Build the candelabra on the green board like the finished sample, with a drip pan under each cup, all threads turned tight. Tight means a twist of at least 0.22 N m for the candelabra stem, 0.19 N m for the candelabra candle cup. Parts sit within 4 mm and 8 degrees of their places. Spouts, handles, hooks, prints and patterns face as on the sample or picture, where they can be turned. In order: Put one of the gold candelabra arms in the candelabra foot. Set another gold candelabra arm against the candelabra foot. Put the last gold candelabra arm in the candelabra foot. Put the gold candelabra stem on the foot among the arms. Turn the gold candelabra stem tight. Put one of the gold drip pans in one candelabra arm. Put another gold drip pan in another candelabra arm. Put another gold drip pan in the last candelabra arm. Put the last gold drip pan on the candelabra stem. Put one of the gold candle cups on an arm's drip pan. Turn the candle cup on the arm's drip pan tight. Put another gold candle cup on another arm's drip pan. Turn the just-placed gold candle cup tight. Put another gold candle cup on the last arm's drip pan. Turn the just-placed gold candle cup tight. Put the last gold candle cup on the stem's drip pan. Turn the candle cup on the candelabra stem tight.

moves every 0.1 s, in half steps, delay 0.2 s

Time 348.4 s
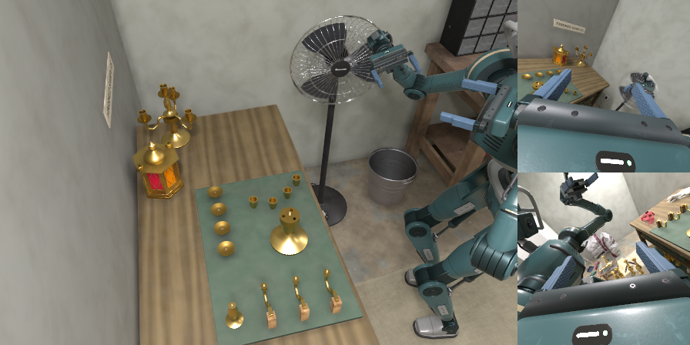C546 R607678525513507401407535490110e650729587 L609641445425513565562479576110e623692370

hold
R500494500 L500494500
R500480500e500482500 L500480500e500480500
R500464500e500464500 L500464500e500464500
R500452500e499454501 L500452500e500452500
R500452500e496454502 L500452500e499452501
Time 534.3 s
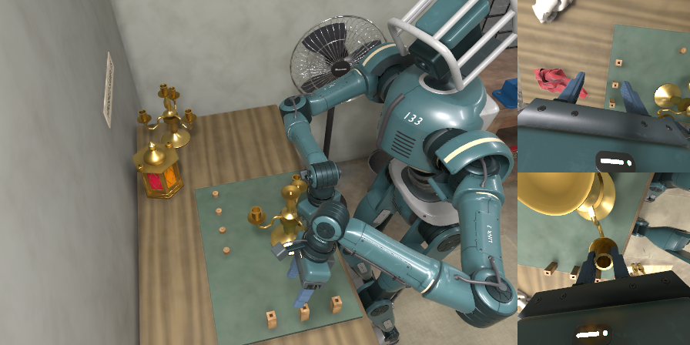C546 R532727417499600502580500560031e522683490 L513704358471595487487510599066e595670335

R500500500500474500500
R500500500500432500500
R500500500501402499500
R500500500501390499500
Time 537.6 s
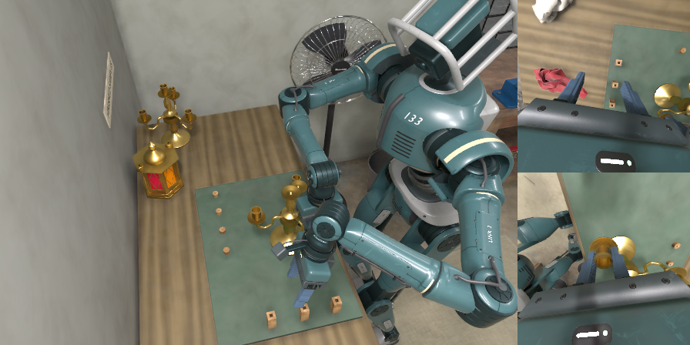C546 R532727417499600502402499479027e521675490 L513704358470595487487510599066e595670335

R499502499499602501500
R500502500499602501500
R500502500499602501500
R500502500499602501500e503518500
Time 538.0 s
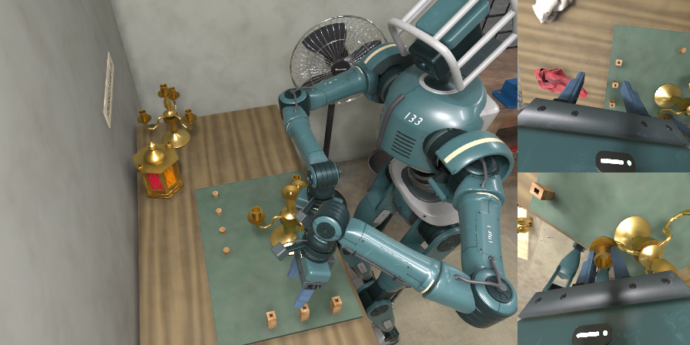C546 R532727417499600502420498560027e521677490 L513704358470595487487510599066e595670335

R499502501499604501500
R499502501497602500500
R499502501499602501500
R499502501499588501500
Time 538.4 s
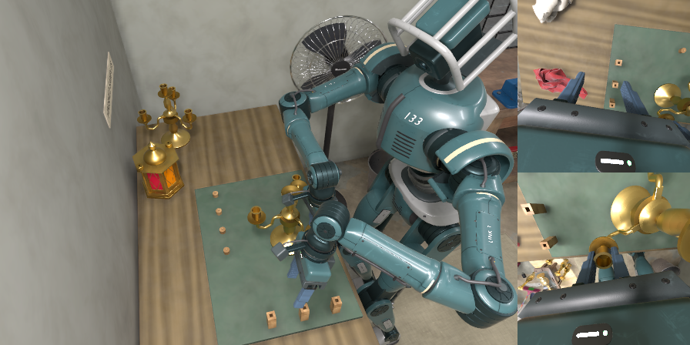C546 R532727417499600502484498599027e521680490 L513704358470595487487510599066e595670335

R499502501499564501500
R500502503500544500500
R500502503500536500500
R502502504500530500500
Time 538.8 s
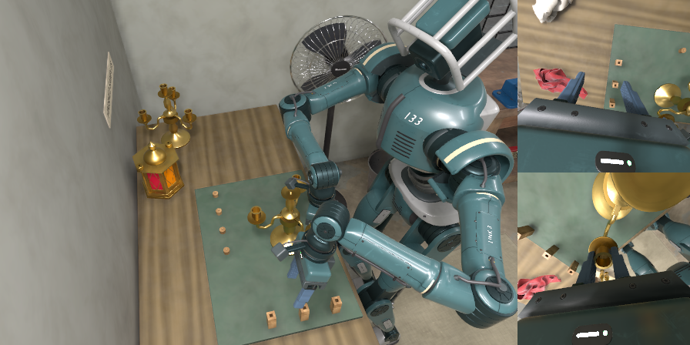C546 R532727417499600501536499593027e522681490 L513704358470595487487510599066e595670335

R502502504500524500500
R502502504500516500500
R502502504501508499500
hold
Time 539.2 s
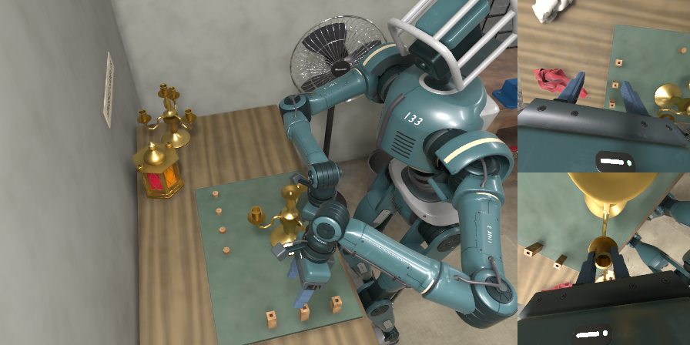C546 R532727417499600501555500584027e522682490 L513704358471595487487510599066e595670335

hold
R500502503500502500513
R500504500500500500500
hold
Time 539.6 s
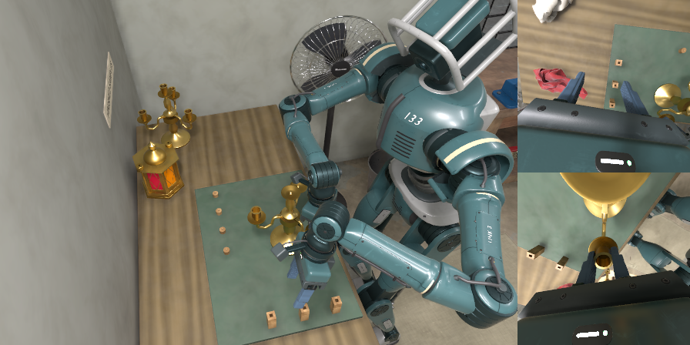C546 R532727417499600501557500582027e522682490 L513704358471595487487510599066e595670335

hold
hold
hold
R499502501
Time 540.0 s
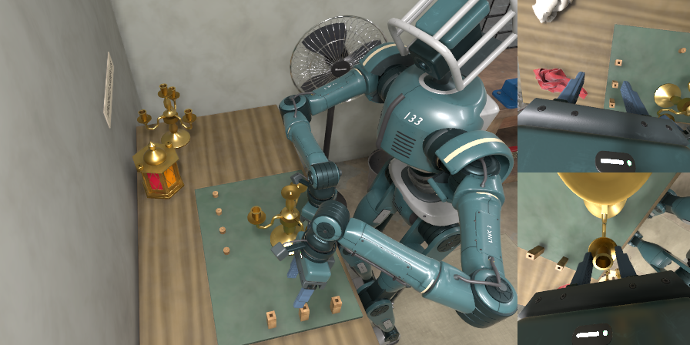C546 R532728417499600501557500582040e522682490 L513704358470595487487510599066e595670335

R497504500500500500477
hold
hold
hold
hold
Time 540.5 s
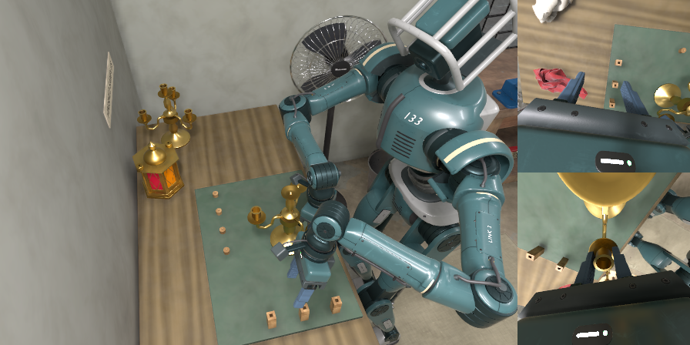C546 R532728417499600501557500582028e522682490 L513704358470595487487510599066e595670335

R501500501500496500500
R503500503500494500500
hold
R501500501500498500513
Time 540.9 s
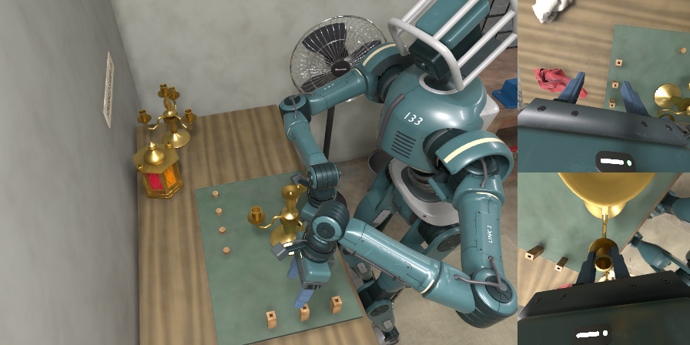C546 R532728417499600501556500583027e522682490 L513704358470595487487510599066e595670335

hold
R500500500
hold
hold
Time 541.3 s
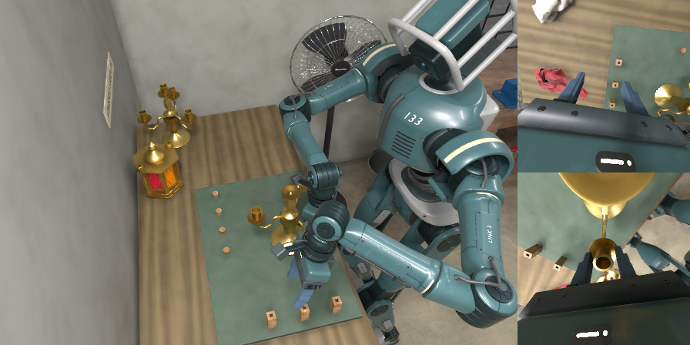C546 R532728417499600501555500584040e522682490 L513704358470595487487510599066e595670335

hold
R500480500
R500460503
R503456514e490468510
R504466531500502500507e484466529
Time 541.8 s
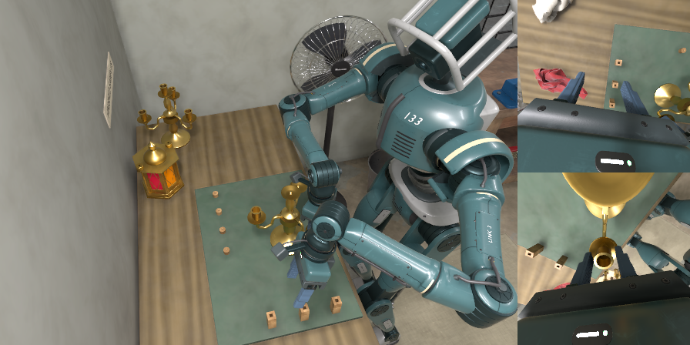C546 R532725417499600501555500584040e522681490 L513704358471595487487510599066e595670335

R508476562500504500500e478480556
R510484589500504500500e475490580
R511490603500504497500e475478597
R507492607500504497500e481478605
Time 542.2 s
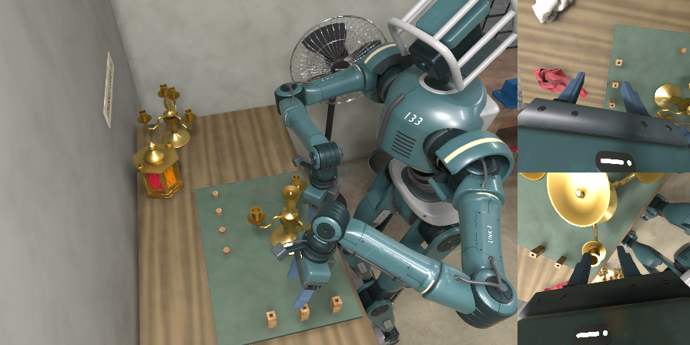C546 R534719427498600501556501583047e518676496 L513704358470595487487510599066e595670335

R497492606501504499500
R482494604501504499500
R468496602501504499500
R457496596501504499500
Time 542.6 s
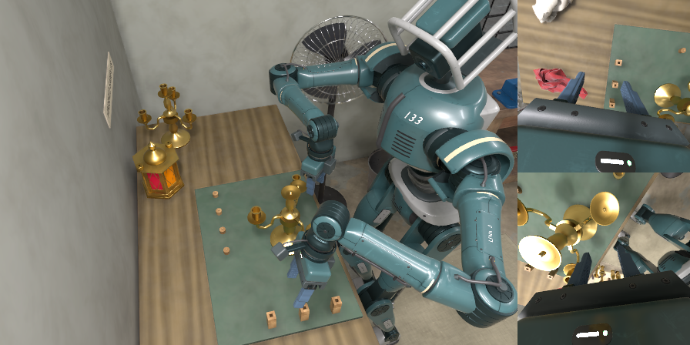C546 R533717452499600500559501581047e514672524 L513704358470595487487510599066e595670335

R451502588501504499500
R450514577501504499500
R456534562500504500500
R465554549500504500500
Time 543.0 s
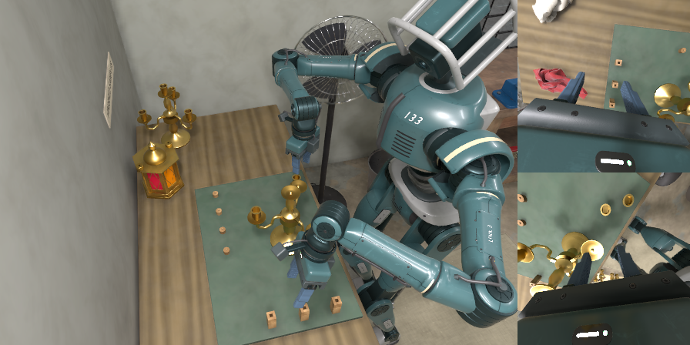C546 R523717472500600500561500579047e518673545 L513704358470595487487510599066e595670335

R476576535
R487590520500502500500
R493596510500504500500
R497594503500504500500
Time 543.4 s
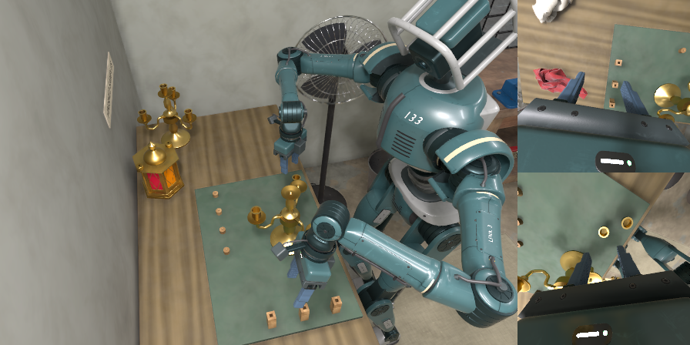C546 R517730479500600500563500578047e522678553 L513704358470595487487510599066e595670335

R500574500
R501550499500502500500
R501524499
hold
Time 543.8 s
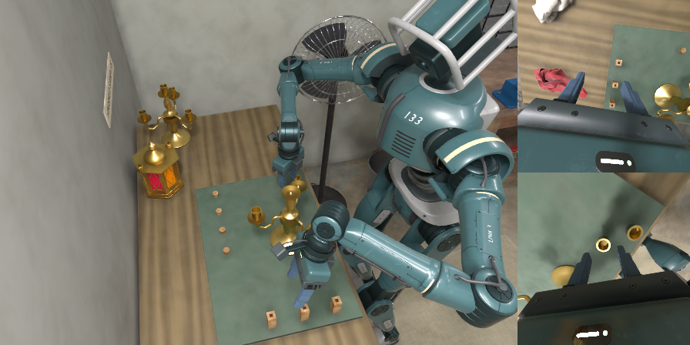C546 R517748480501600500565499576047e525687554 L513704358471595487487510599066e595670335

R500500500
hold
R500502500
R500514500
R499530501
R499542501
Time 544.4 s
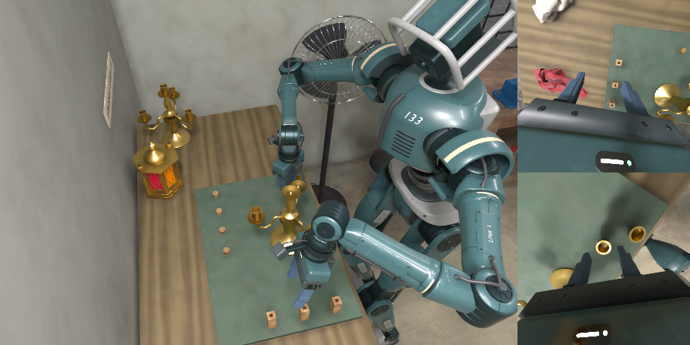C546 R517750480500600500565500576047e525689554 L513704358470595487487510599066e595670335

R500546500
R500538500499500501500
R500526500
R500512500
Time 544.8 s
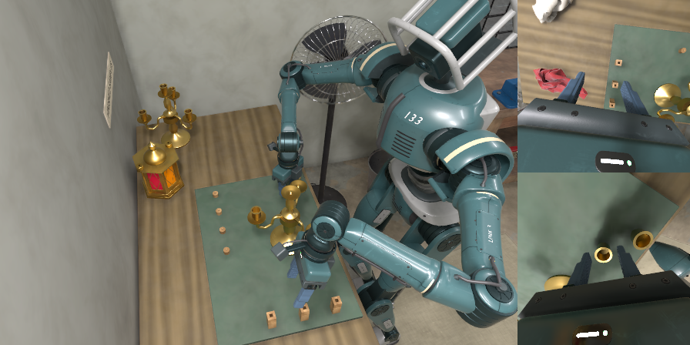C546 R517758480501600500565499576047e526692553 L513704358471595487487510599066e595670335

R500504500
hold
R500500500500500500469
hold
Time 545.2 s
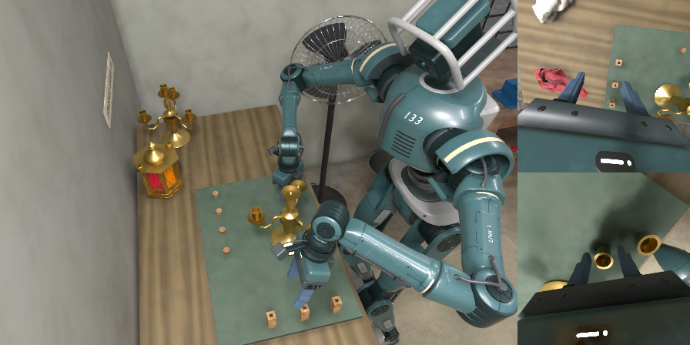C546 R517762480500600500565500576047e526694553 L513704358470595487487510599066e595670335

hold
hold
hold
hold
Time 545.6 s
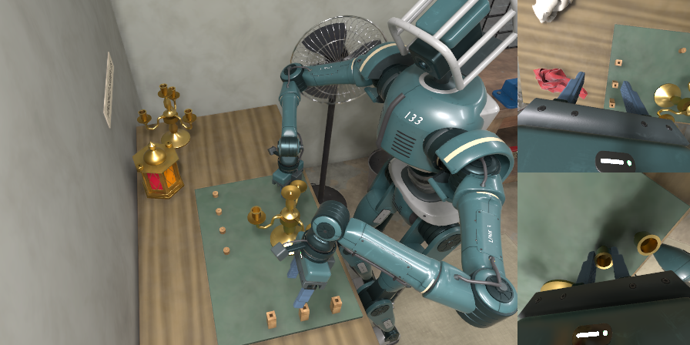C546 R517762480500600500565500576027e526694553 L513704358471595487487510599066e595670335

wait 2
R500478500
R500454500
R497428500
R500416500
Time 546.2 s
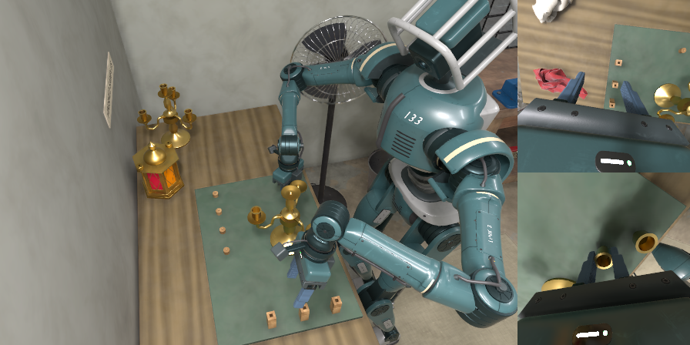C546 R517759480500600500565500576026e526693554 L513704358471595487487510599066e595670335

R500426500500498500500
R500448500501492499500
R499468499501470499500
R499478499500450500500
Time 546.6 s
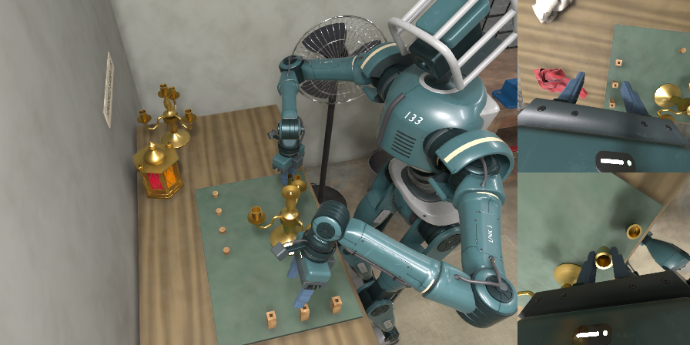C546 R517742480500600500563500578026e524686555 L513704358470595487487510599066e595670335

R500484500500438500500
R501484499499436501500
R500484497499436501500
R500484497500436500500
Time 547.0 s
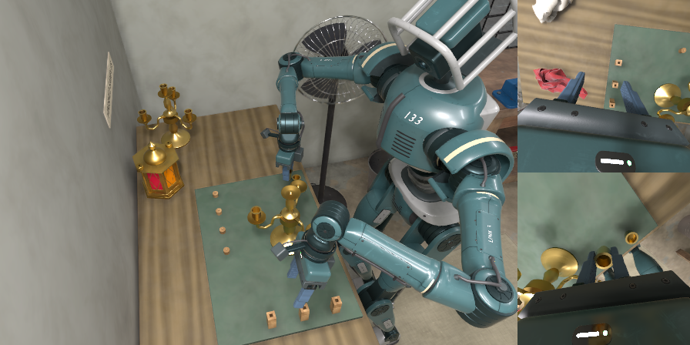C546 R517738480500600500531500595026e524684555 L513704358471595487487510599066e595670335

R501484496500436500500
R503484494500436500500
R503484494501436501500
R501484493500438503500e493480493
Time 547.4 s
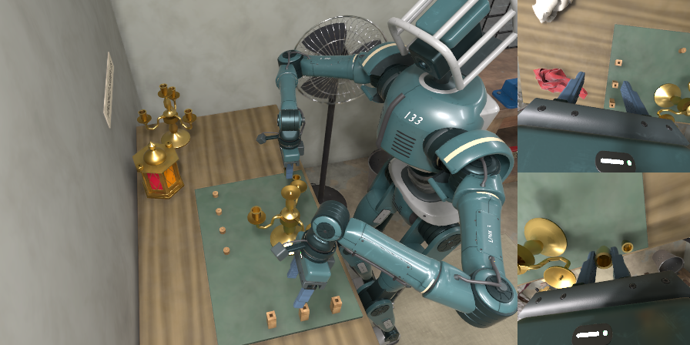C546 R517735479500600500484501599026e523681554 L513704358471595487487510599066e595670335

R501486493500438500500
R501484493500436500500
R501484493500436500500
R504486493500436500500
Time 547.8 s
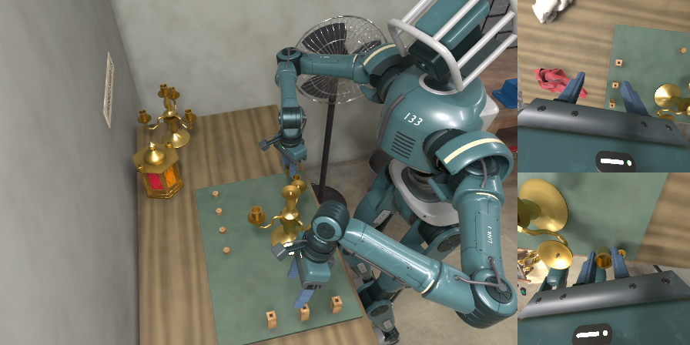C546 R517732478500600500440500580026e522678553 L513704358470595487487510599066e595670335

R503486491500436500500
R503486491500436500500
R503486491500436500500
R504486490499436501500
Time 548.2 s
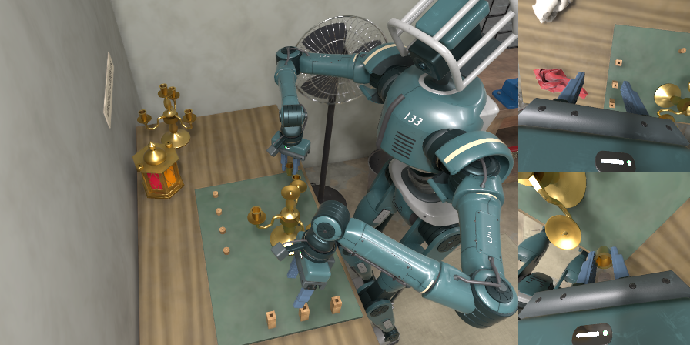C546 R518728476500600500408500538026e521676551 L513704358470595487487510599066e595670335

R504486490499436501500
R504486490500436500500
R502488489500438500500
R502488489500436500500
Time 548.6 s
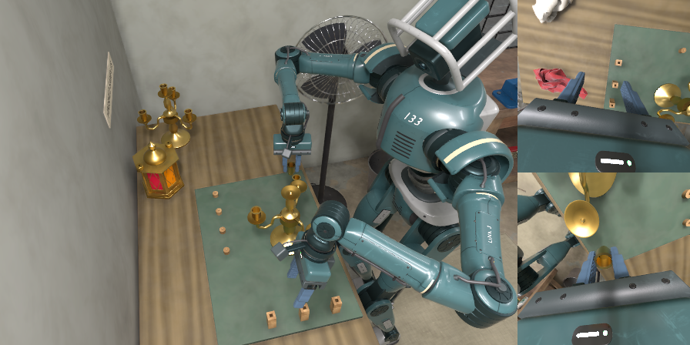C546 R519726474500600499400500497026e520675550 L513704358471595487487510599066e595670335

R502488489501436501500
R502488489500436503500
R504488490500436500500
R504488490500436500500e497488492
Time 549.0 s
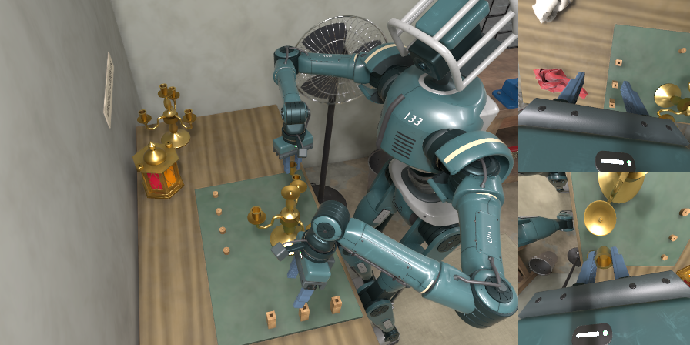C546 R519723471499600499413499451026e519673547 L513704358471595487487510599066e595670335

R502488489500436500500e497486489 Le499498499
R504490487500436500500
R505490488500436500500
R504488487500438503500
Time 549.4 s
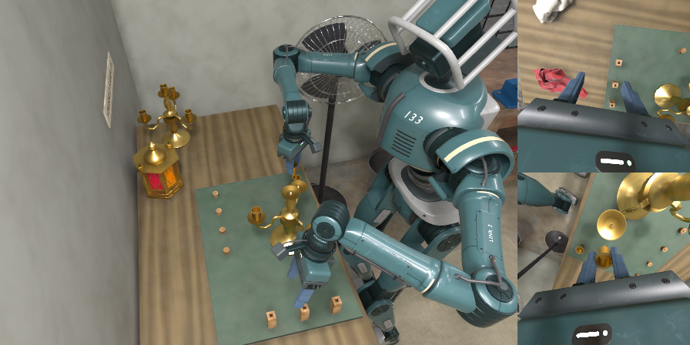C546 R520721469500600499445499416026e518671545 L513704358471595487487510599066e595669335

R505490488500436503500
R504488487500436500500
R504488487500436500500
R504490487500436500500
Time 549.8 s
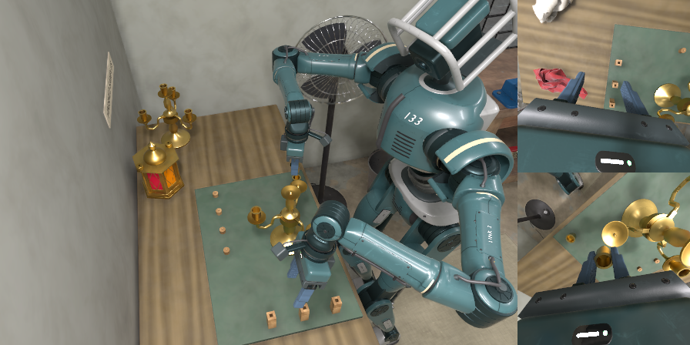C546 R521718466500600499496499400026e517670541 L513704358470595487487510599066e595670335

R504492487500436503500
R505492486500436503500
R505494486501436501500
R504496484500438500500
